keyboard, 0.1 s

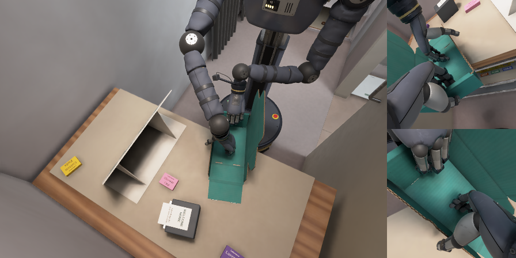R 51 914 391, -45 89 1, 89 45 -2, 80, tips 14 -6 123, 21 86 126, 5 92 124, -13 91 122, -28 93 108. L 115 903 528, 0 100 0, 19 0 98, 26, tips 15 -28 124, 21 -67 125, 4 -71 125, -12 -68 121, -28 -65 109. Base. Camera 1782, -6 89 46, 100 7 0

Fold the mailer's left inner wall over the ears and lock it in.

R> z4 L> x1 thumb 0 -2 0 index 0 -2 0 middle 0 -4 1 little 0 1 0
